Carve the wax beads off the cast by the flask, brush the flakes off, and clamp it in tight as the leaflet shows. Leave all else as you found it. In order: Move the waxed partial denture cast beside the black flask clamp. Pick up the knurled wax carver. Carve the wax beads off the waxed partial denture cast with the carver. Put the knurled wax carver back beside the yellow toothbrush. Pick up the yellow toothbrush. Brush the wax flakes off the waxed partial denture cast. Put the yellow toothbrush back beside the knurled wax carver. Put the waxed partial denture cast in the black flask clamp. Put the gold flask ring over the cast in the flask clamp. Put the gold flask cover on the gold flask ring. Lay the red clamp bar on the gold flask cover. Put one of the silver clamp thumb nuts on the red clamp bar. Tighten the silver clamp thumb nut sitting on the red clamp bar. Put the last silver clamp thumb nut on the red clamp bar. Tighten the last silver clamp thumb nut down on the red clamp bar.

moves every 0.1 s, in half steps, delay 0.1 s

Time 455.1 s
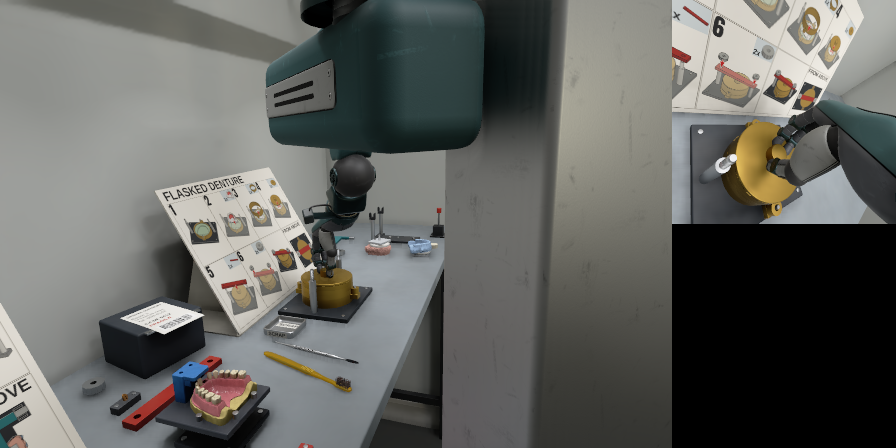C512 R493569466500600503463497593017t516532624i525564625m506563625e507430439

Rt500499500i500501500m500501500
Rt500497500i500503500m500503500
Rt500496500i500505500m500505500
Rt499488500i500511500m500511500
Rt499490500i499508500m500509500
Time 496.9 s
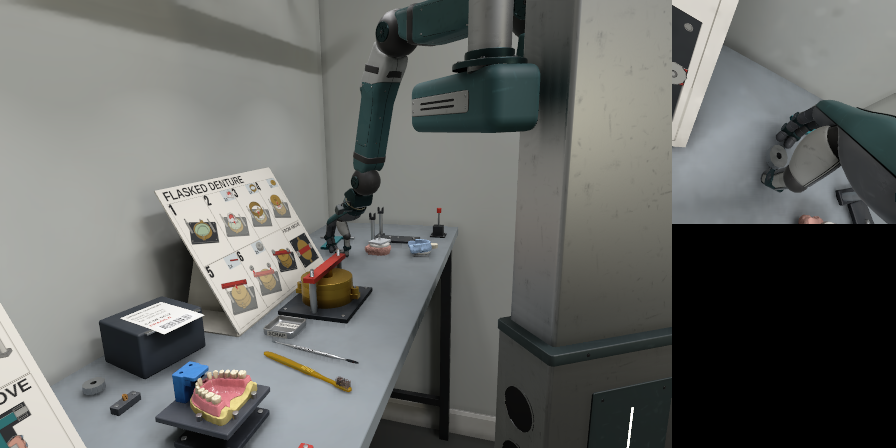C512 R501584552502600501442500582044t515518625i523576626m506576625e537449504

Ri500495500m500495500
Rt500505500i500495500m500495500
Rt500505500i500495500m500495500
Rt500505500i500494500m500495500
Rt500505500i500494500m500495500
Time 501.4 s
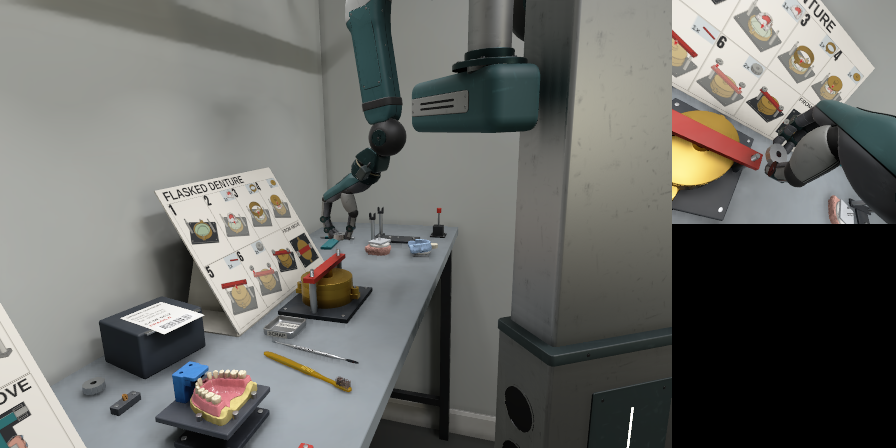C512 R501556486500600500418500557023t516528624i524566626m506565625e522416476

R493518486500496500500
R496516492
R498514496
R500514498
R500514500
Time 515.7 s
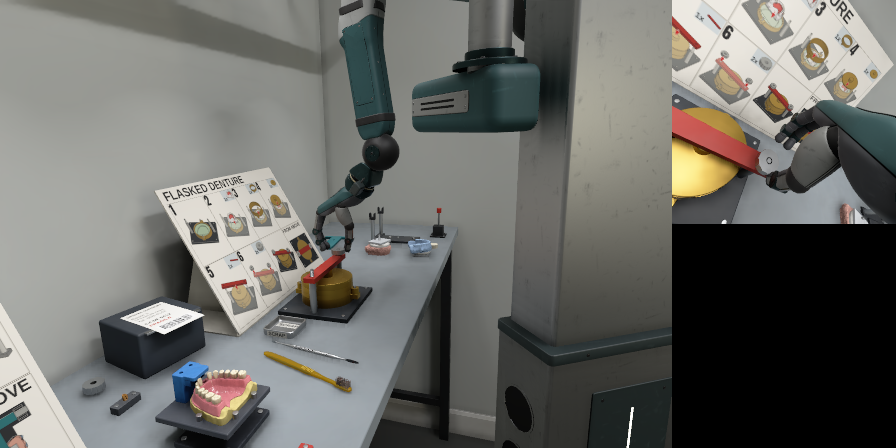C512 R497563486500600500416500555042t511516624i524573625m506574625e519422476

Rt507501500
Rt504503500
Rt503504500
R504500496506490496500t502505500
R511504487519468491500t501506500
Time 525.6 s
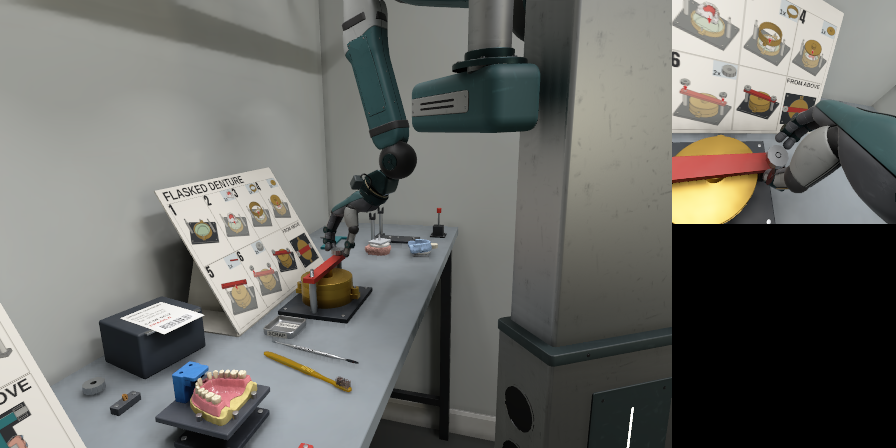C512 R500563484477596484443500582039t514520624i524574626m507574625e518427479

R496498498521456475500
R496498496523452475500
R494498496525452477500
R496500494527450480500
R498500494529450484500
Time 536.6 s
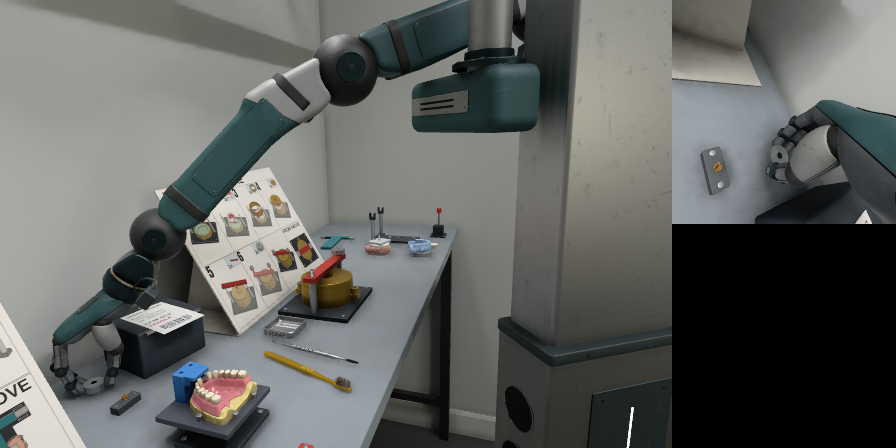C512 R408584394500600501402500479022t514528624i524564626m506565625e503476417

R500436500
R502424500498502500500
R504420502
R508418502
R530426504
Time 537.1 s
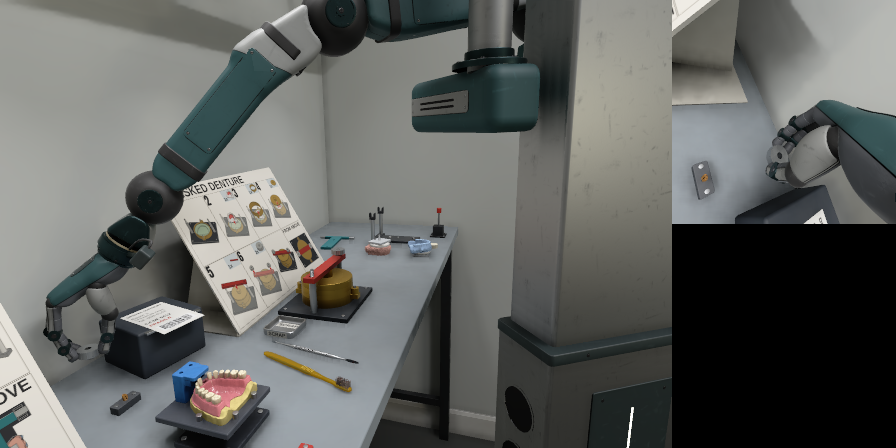C512 R408566394499600500402499480022t514528624i524564626m506565625e501453416

R564440506
R591458511
R607474518
R613486529500502498500
R612490537500504498500
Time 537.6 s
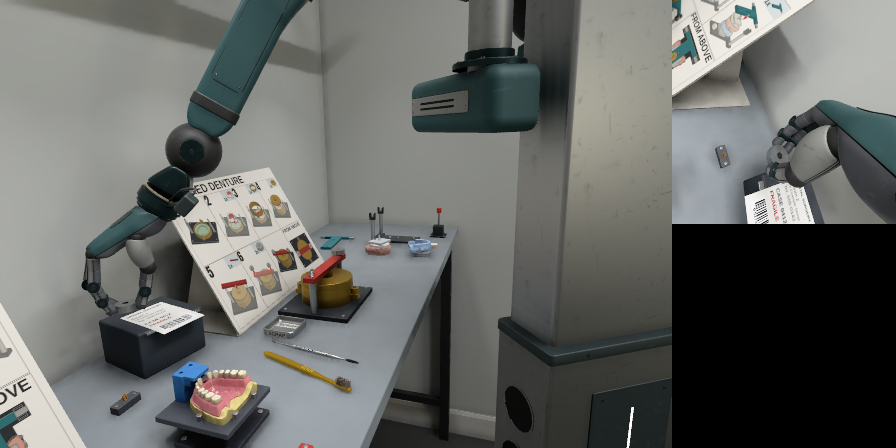C512 R428554397499600500402499480022t514528624i524564626m506565625e506427417

R611494549500506498500
R609496558500508498500
R604498566500510498500
R598500570500512498500
R590502573500514498500
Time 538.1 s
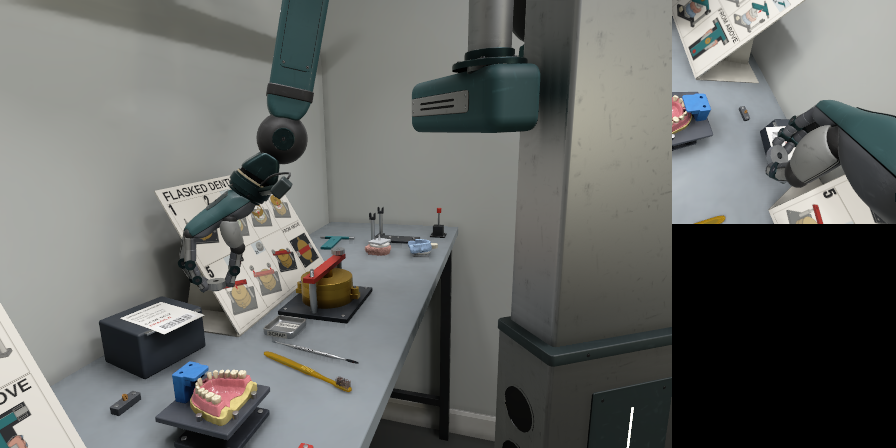C512 R457552411499600500401499487022t514528624i524564626m506565625e510414423

R582502577500516498500
R572504578500516498500
R560506580502518498500
R550506579500520498500
R544506579500520500500
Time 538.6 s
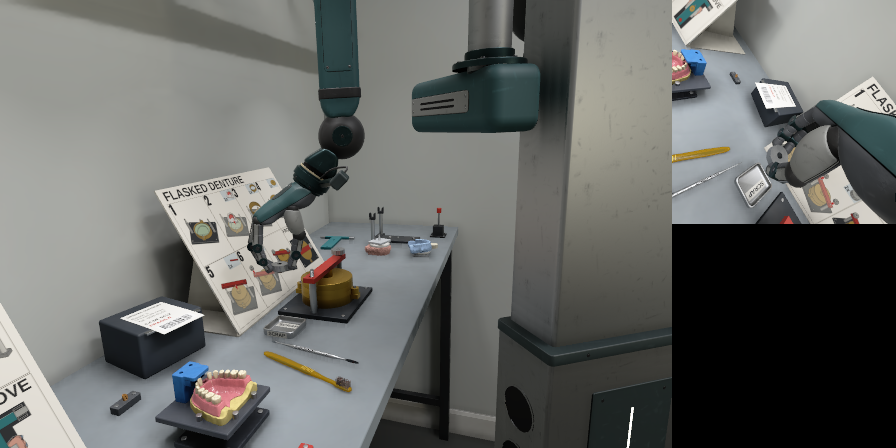C512 R476553431500600500400500502022t514528624i524564626m506565625e511412436

R538506578500520500500
R534508578500522500500
R528508570500520500500
R523506557500516498500
R516502539502510498500
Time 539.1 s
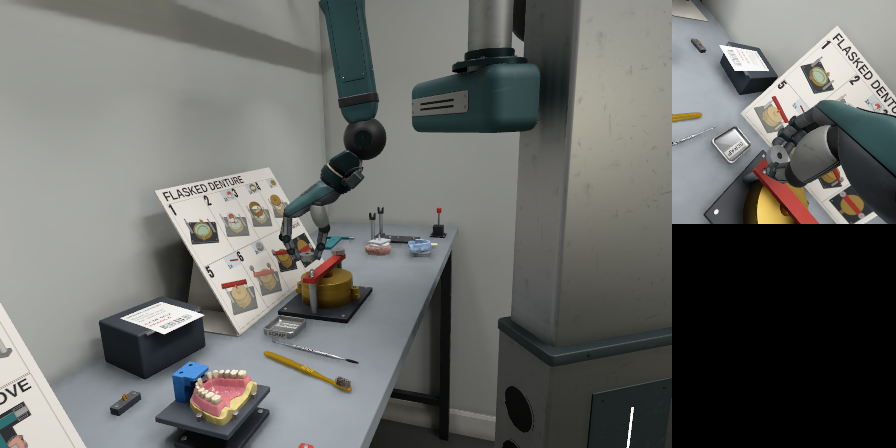C512 R485555450500600500402500521022t514528624i524564626m506565625e511414449

R509500521
hold
hold
hold
R499508490500498500500
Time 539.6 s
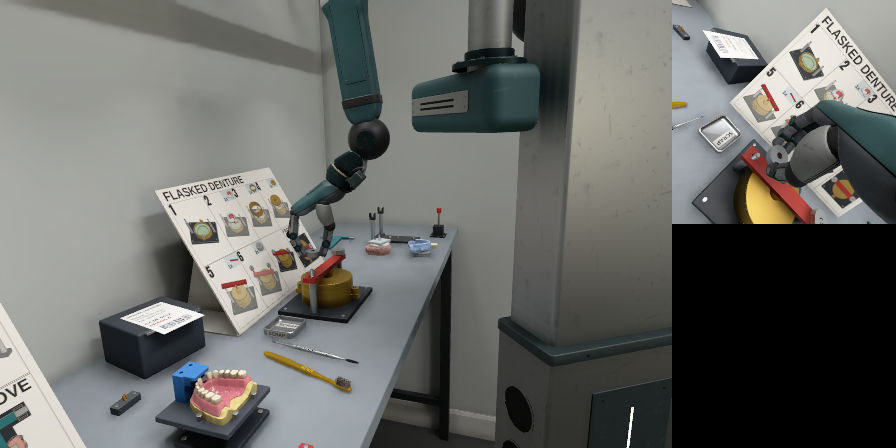C512 R487555454500600500403500524022t514528624i524564626m506565625e512414451

R495516480500496500500
R495518480500494500500
R497518486
R498516492
R500514498
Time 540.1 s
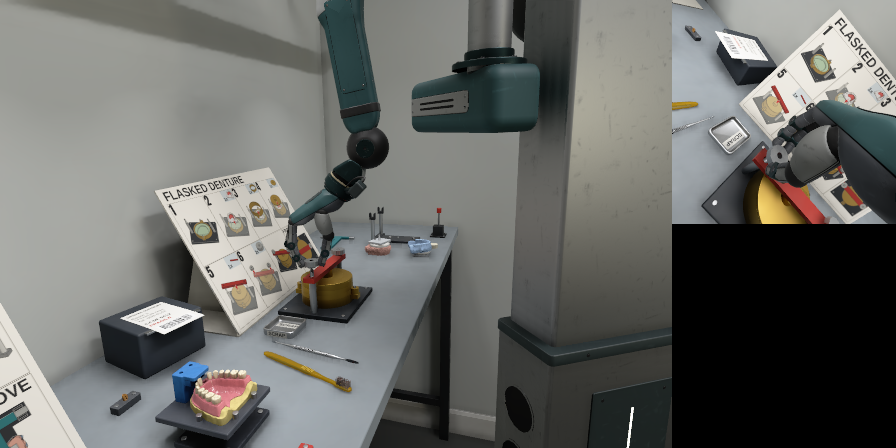C512 R486560450500600500402500521022t514528624i524564626m506565625e509419449

R500514500
R500512500
R500508500
hold
hold
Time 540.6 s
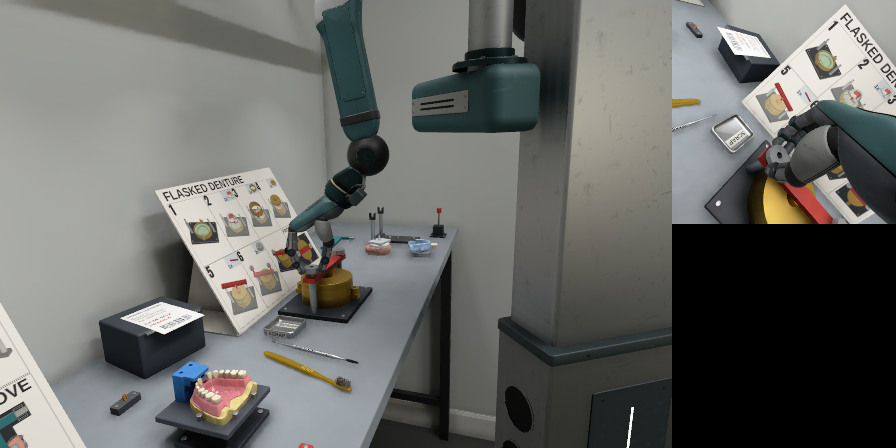C512 R486562450500600500402500521022t514527625i524564626m506564625e508421449

R500502500500500500500t502510498i499494499m500496499
Rt499500500i500499500m500499500
Rt500498500i500502500m500502500
Rt500497500i500504500m500504500
Rt501493500i500510500m500509500
Rm500508500
Rt501497500i500505500m501504500
hold
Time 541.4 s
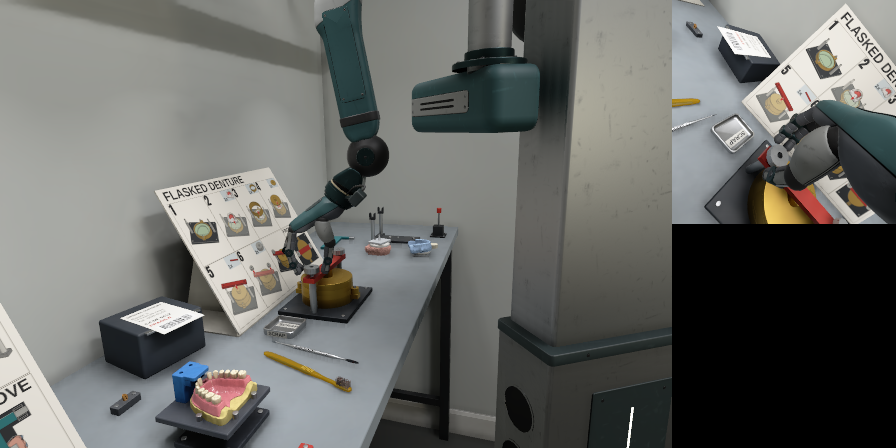C512 R486562450500600500402500521039t515519625i524574626m506573625e508422449

hold
Rt500501500
R496500502
R488502503
R480502499500498500500i499499500
R477502489500496500500
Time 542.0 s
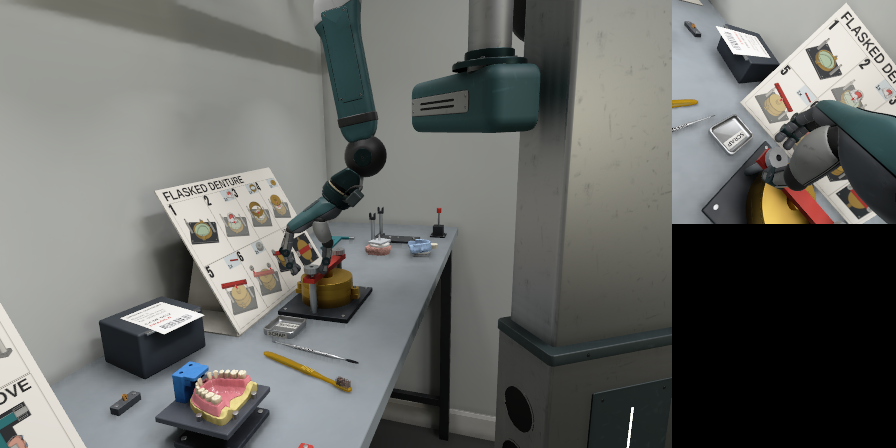C512 R484563450500600500402500520041t515518625i524574626m507573625e507422449

R475500485500494500500
R471500488t501506499
R466498498500498502500t501509499
R467498508500500502500t500512498
R473498516500502502500t497514498
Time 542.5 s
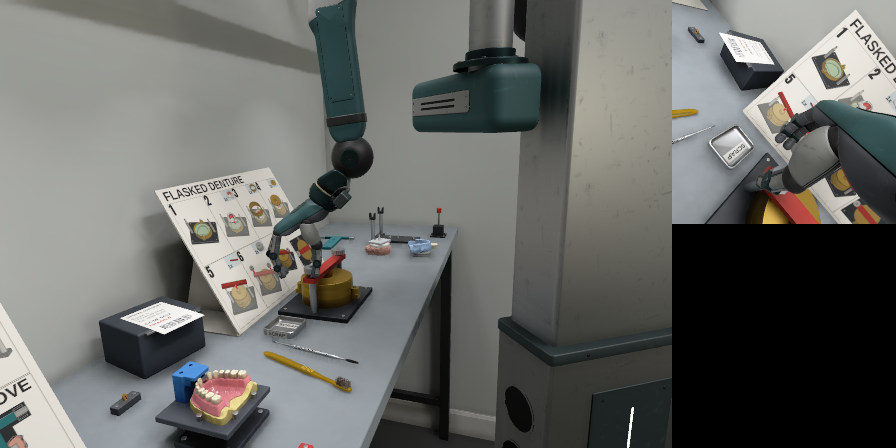C512 R477563448501600500402501518044t522514625i523573626m507573625e507422447

R483500525500504502500t492513498
R494500530500506502500t490510499
R508500527500506500500t489504499
R519500519500504500500t492499500
R523500509500502500500t495496501
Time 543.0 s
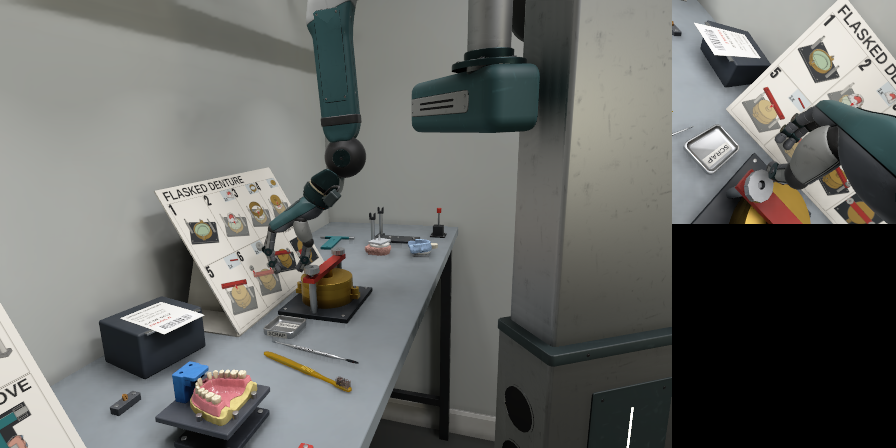C512 R477563454500600500403500523029t512529622i523573626m507573625e508422451

R526500502500502500500t498494501
R528500494500500500500t501492502
R525500483500496500500t503490502
R517502475500494500500t505489502
R506502472500494500500t509492501
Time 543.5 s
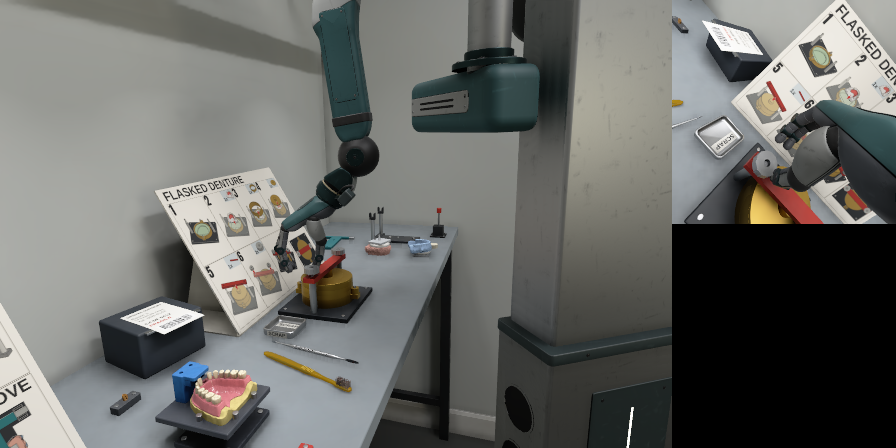C512 R483563452500600500402500522039t506520624i523573626m507573625e508422450

R492500473500494500500t511497501
R481500479500494500500t511501501
R473498486t508505500
R470498496t505508500
R471498508t501509499
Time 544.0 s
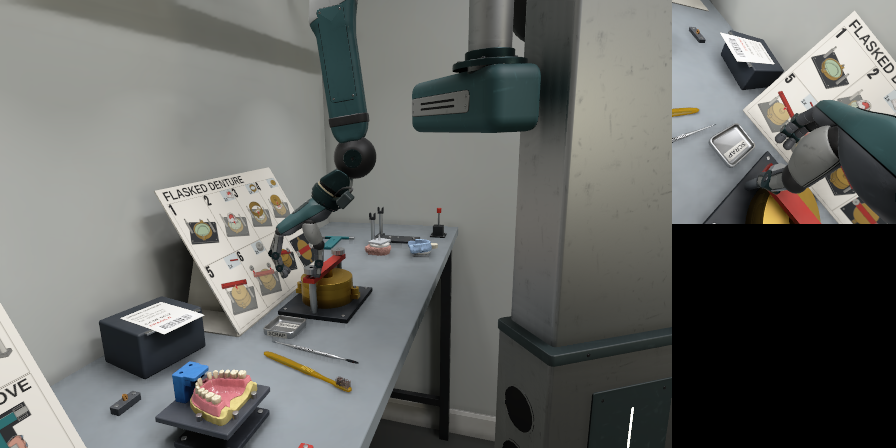C512 R479563447500600500402500517044t521514625i523573626m507573625e507422446

R477500517500502500500t498509499
R485500525500506500500t495508499
R494500528500506500500t493506500
R506500526500506500500t492502500
R519502519500506500500t490498500
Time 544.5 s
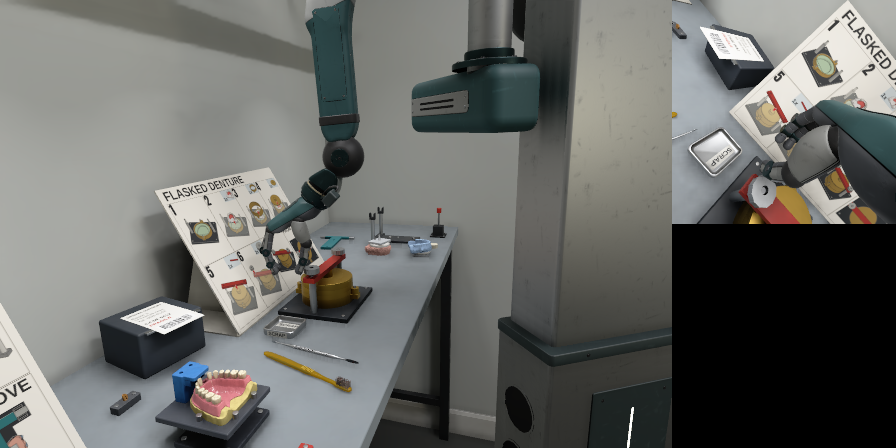C512 R475562453500600500402500522031t521527624i523573626m507573625e508422450

R527502512t491495500
R532502502t492492501
R531502492t496489501
R527502482500498500500t499487502
R519502475500496500500t503487502
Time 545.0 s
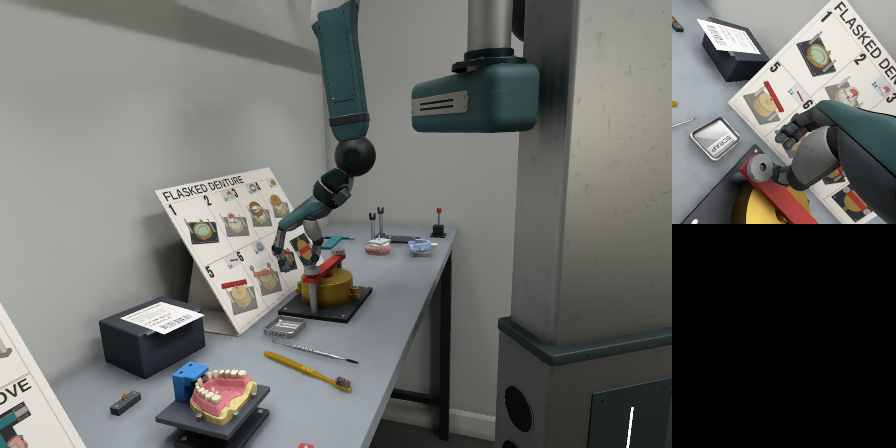C512 R482563453500600500403500523035t506524623i523573626m507573625e508422451

R508500472500494500500t507490502
R494500474500492500500t510496501
R481500479500494500500t508501501
R475500487500496500500t506504500
R472498496t504507500
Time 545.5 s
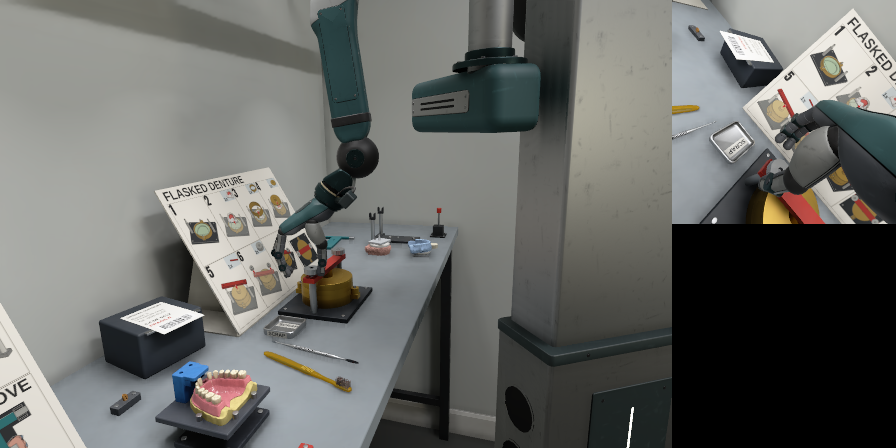C512 R480563447500600500402500517048t517511625i523573626m507573625e507422447

R471498508t501509499
R475500519500504502500t499511499
R483500525500506502500t495513499
R494500528500506500500t493511499
R506500528500506500500t488509499
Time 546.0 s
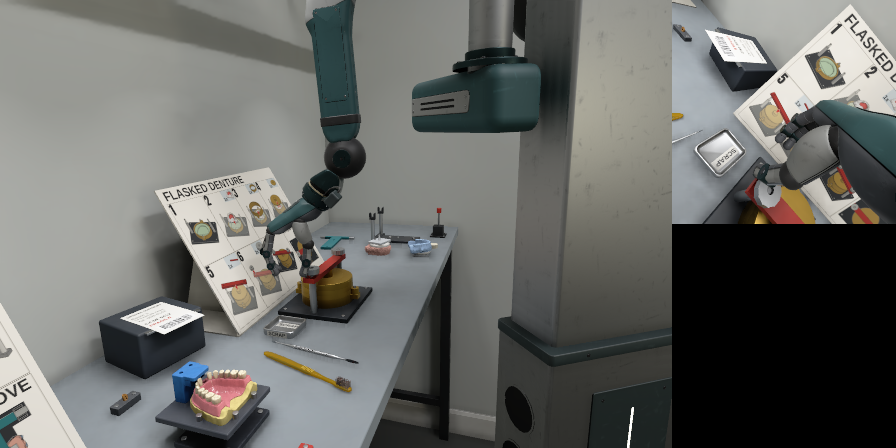C512 R475563452500600500402500521034t524524624i523573626m507573625e507422449

R519500521500504500500t489502499
R527500512500504500500t490498500
R530500500t493494501
R529502492500498500500t497492501
R525502483t500489502
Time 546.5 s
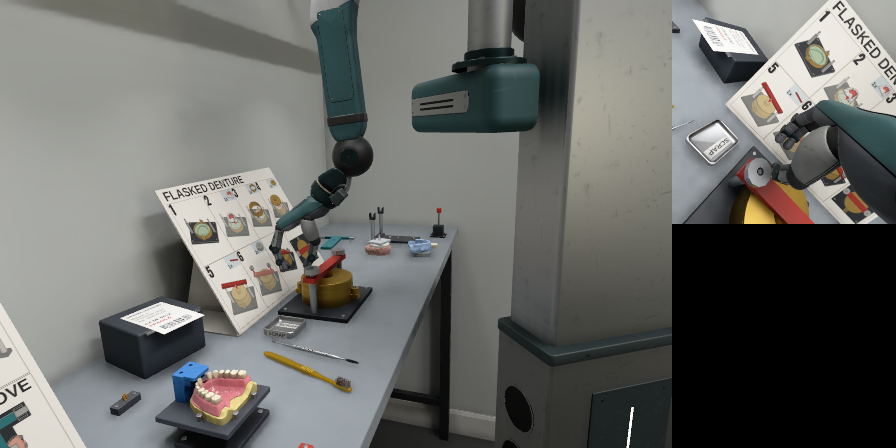C512 R480562454500600500403500524029t508529622i523573626m507573625e508422451

R519502477500494500500t504489502
R510502473500492500500t507489502
R494500472500492500500t511494502
R481500477500494500500t512499501
R475500487t511504501
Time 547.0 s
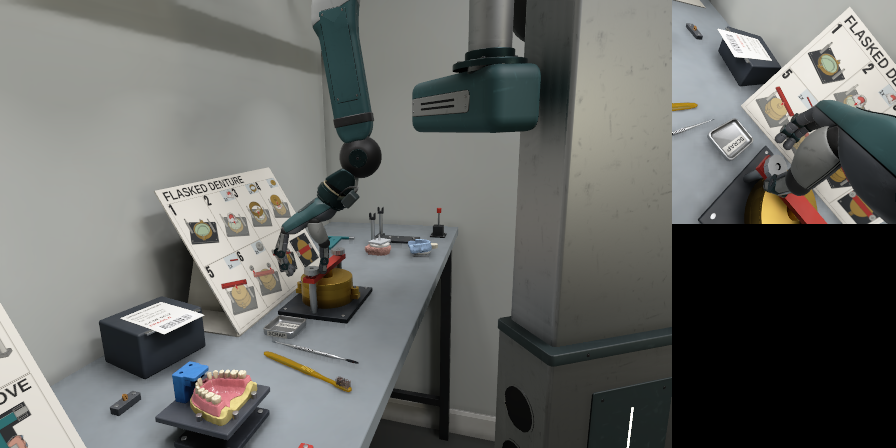C512 R481563448500600500402500518047t513511625i523573626m507573625e507422447

R470500498t507508500
R471500508t503510499
R477498517500504500500t499511499
R485498525500506500500t496510499
R494500528500506500500
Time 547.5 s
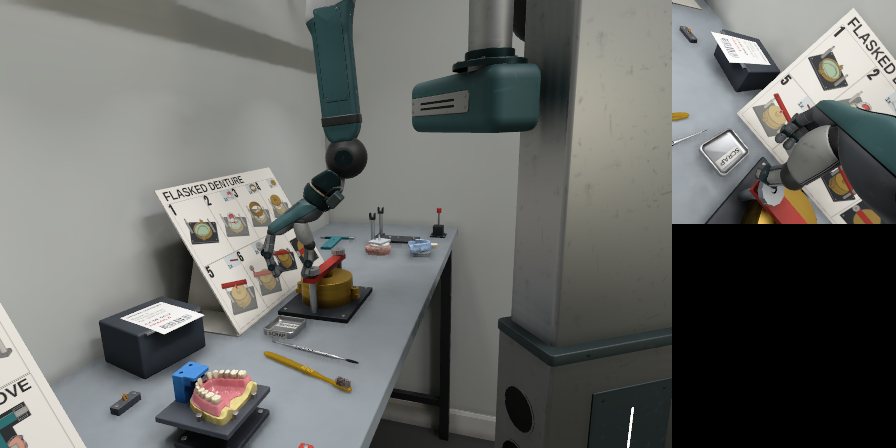C512 R475563450500600500402500520036t524522624i523573626m507573625e507422448

R508500527500506500500t492503500
R519500521500506500500t491499500
R527502514t490496500
R532502502t492493501
R533502492t495490501
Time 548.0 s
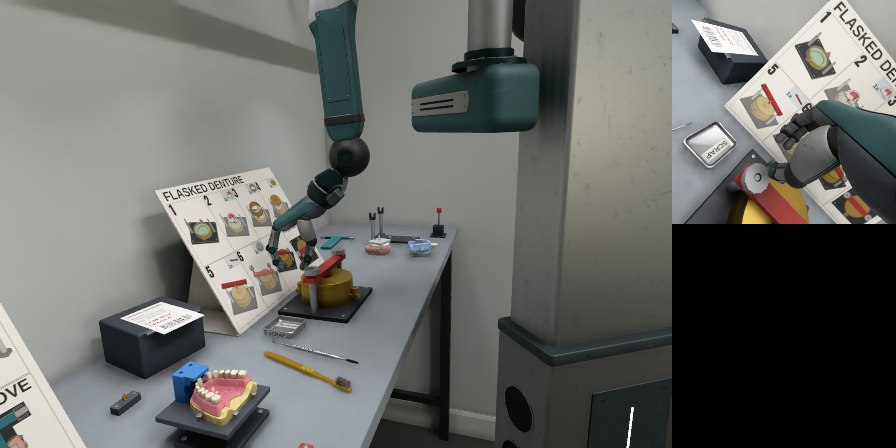C512 R479562455500600500403500524028t512530623i523573626m507573625e508422452

R527502484500498500500t499488502
R519502475500494500500t503487502
R511502477t507489502
R503500486t510495501
Rt509500500
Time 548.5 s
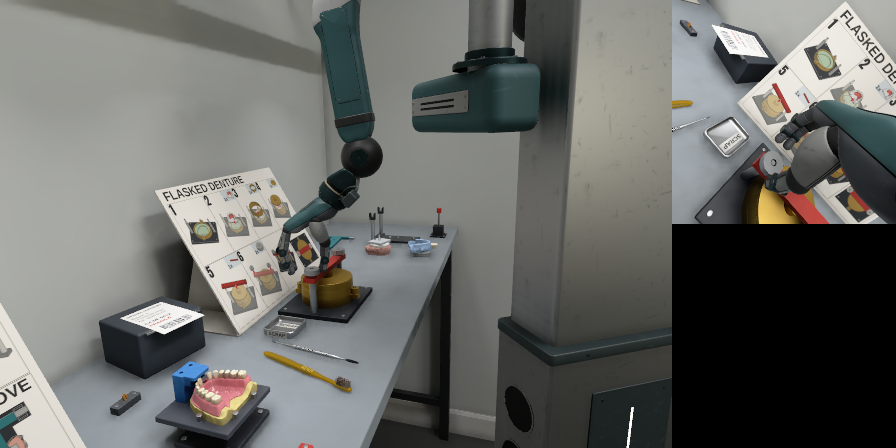C512 R483563450500600500402500521045t512514625i523573626m507573625e507422449

R500500502500500500500t506503500
Rt504505500
R496500496500498500500t503506500
R489500485500496500500t502507499
R481500483500494500500t501508499
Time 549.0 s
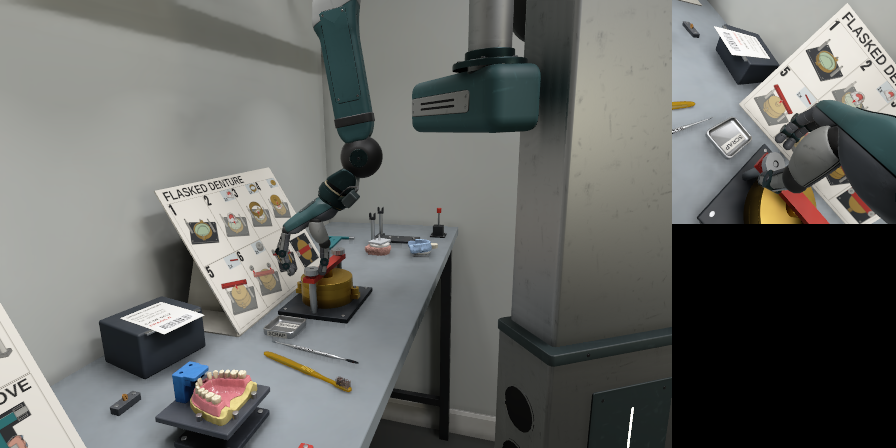C512 R482563449500600500402500519044t518514625i523573626m507573625e507422448

R475498487t500509499
R470498496t499510499
R469498508t497511499
R475500517500502500500t495511499
R485500523500504500500t492509499
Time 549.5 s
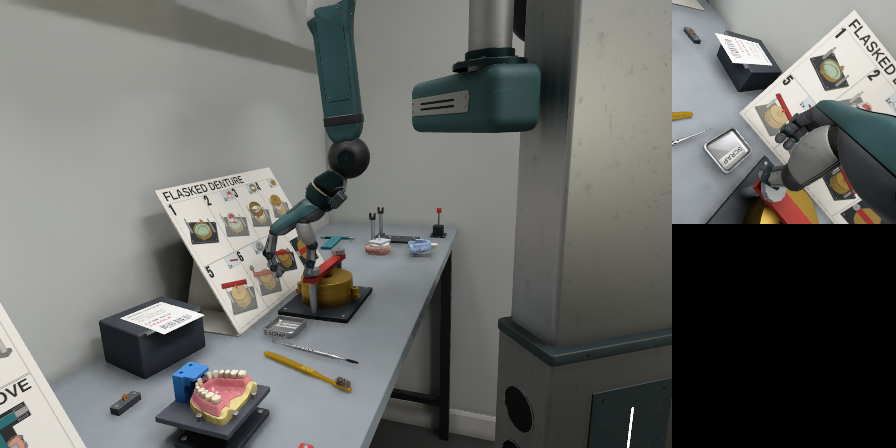C512 R476563449500600500402500519037t523522624i523573626m507573625e507422447

R496500528500506500500t490506499
R508500527500506500500t492501499
R519500519500506500500t496498500
R523500511t501494501
R526500502t503492501
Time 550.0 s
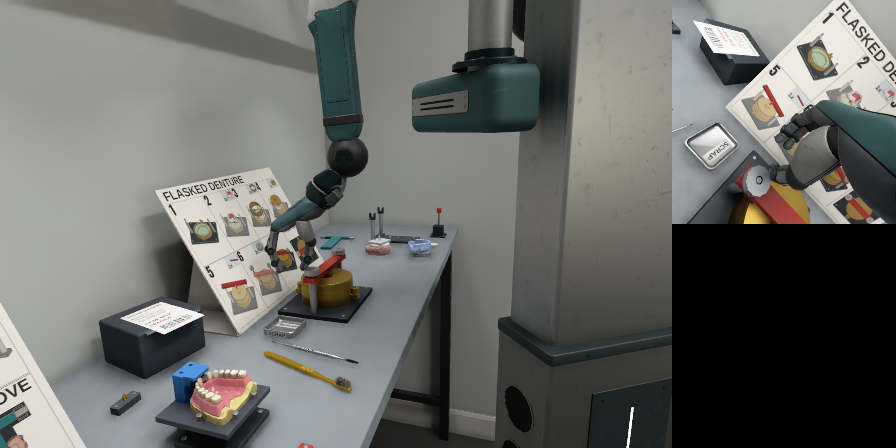C512 R478563455500600500403500524030t512528623i523573626m507573625e508422451

R528500494t503490502
R527500484500498500500t505488502
R522502473500496500500t507486502
R512502469500494498500t511486502
R496502470500492500500t514493502
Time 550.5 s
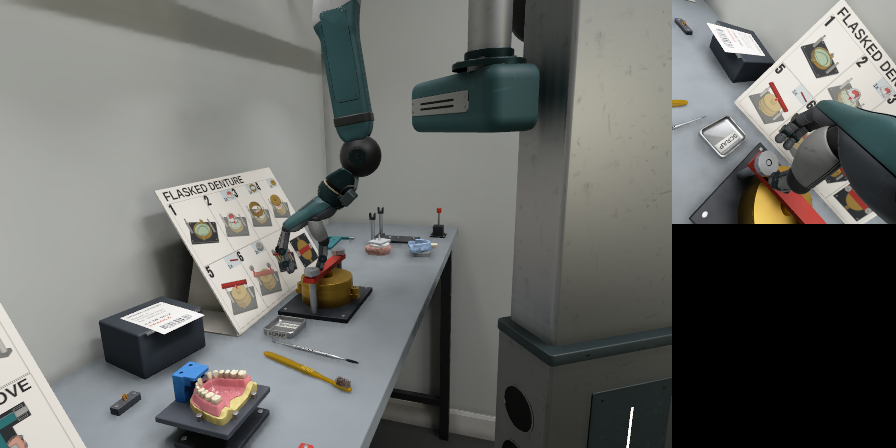C512 R483563450500600500402500520044t512514624i523573626m507573625e507422449

R483500479500494500500t509500501
R479500487500496500500t504503500
R476498495t497506499
R476500503t495507499
R477500511500502500500t494507499
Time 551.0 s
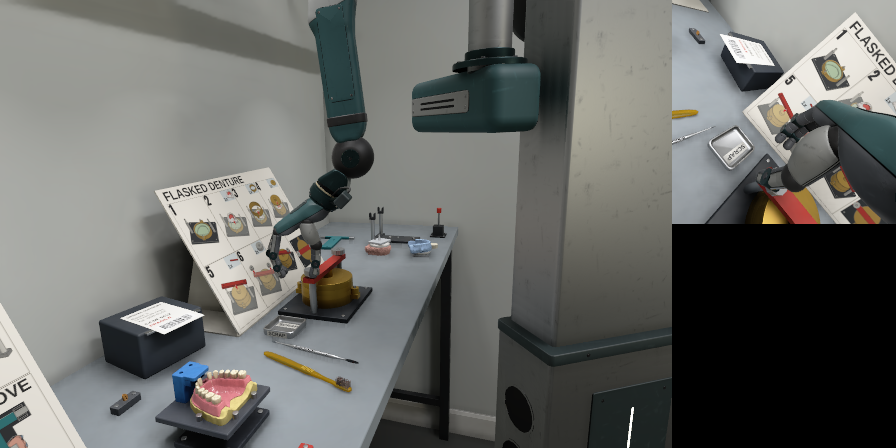C512 R478563447500600500401500517044t520515625i523573626m507573625e507422446

R481500519500504500500t493508499
R489500525500506500500t491507499
R498500528500506500500t488505499
R509500525500506500500t489500500
R517500521t493498500
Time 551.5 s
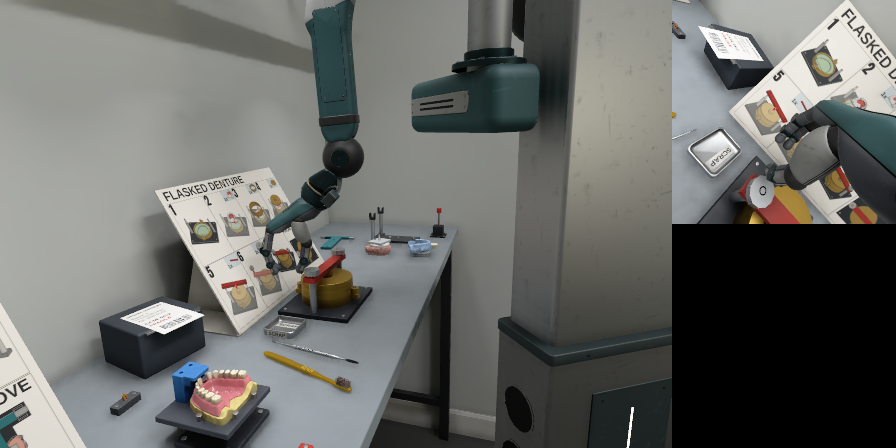C512 R475563453500600500403500522033t513525623i523573626m507573625e508422450

R521500513502504500500t496497500
R524500505t499496500
R526500498t503496501
R525500489500500500500t505497501
R517500483500496500500t507497501
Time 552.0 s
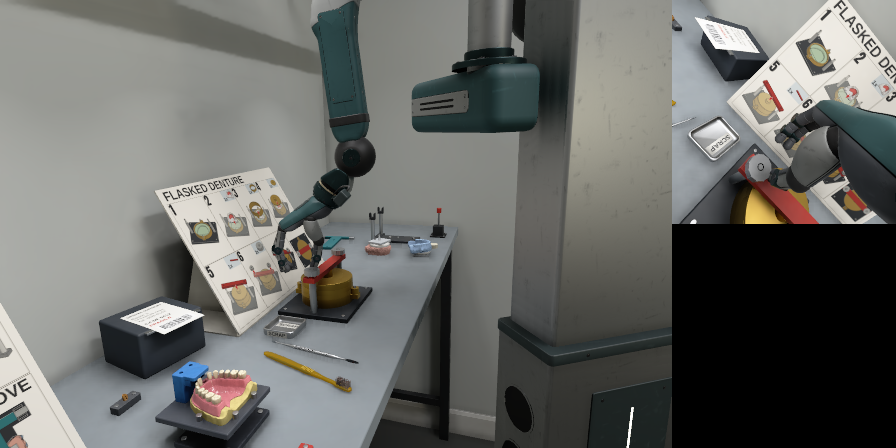C512 R481563454500600500403500524036t509522624i523573626m507573625e508422452

R511500477500494500500t508497501
R507500476t511496501
R503500486500498500500t513499501
Rt510503500
Rt506505500
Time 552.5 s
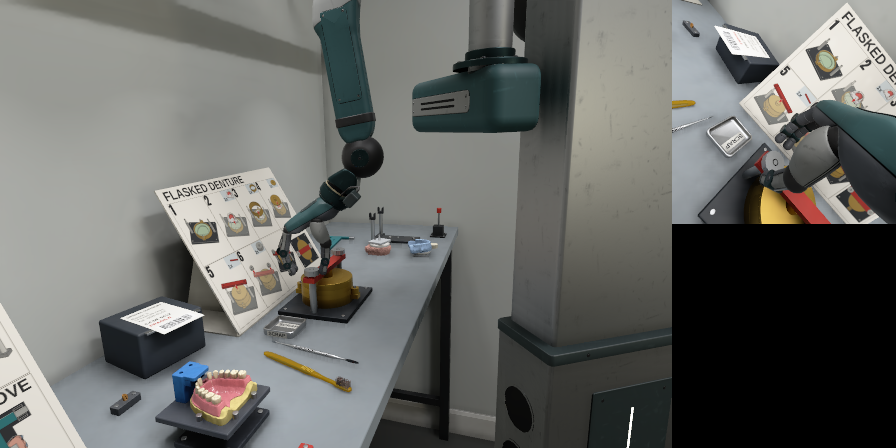C512 R483563450500600500402500520043t518515625i523573626m507573625e507422449

Rt503506500
R504500496508490500500t500507499
R515502491520470497500t499507499
R519504491530458498500t498506499
R512504493532456500500t497504500
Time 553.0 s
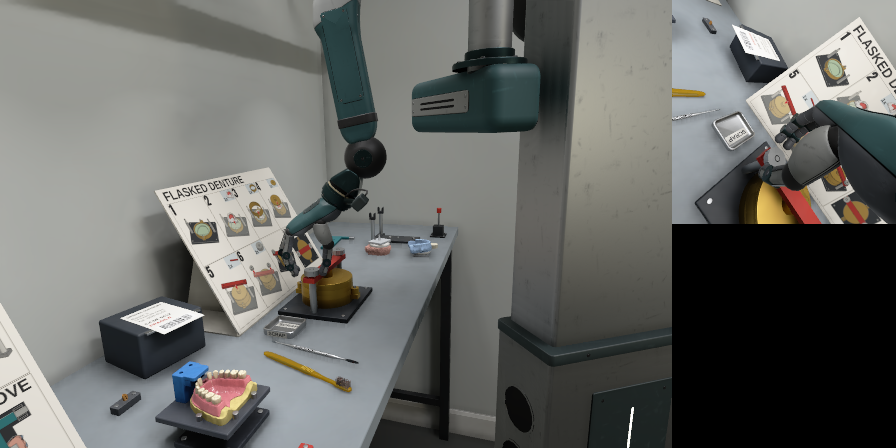C512 R486563450500599513400500502036t520522624i523573626m507573625e507423448

R504502494530458502500t496499500
R502502492530460504500
R502502494524468503500t498504500i500493499m500495500
R502500496512484503500t499504500
Rt499504500m500495500
